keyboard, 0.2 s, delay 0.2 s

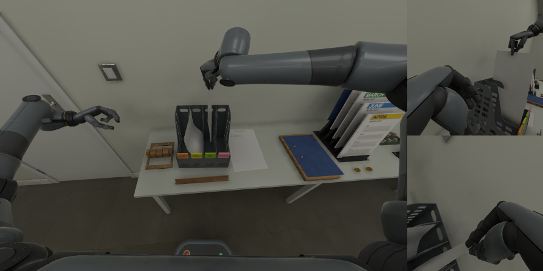R 29 287 542, 10 96 25, -57 -15 80, 0, tips 13 43 123, 24 48 124, 6 45 63, -14 43 56. L -401 412 444, 80 57 -16, -44 39 -81, 22, tips 16 -27 123, 25 -66 124, 6 -66 125, -13 -40 66. Base. Head 1 48. Camera 742, 0 74 67, 100 0 0

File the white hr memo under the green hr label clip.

R> d7 f43 s2
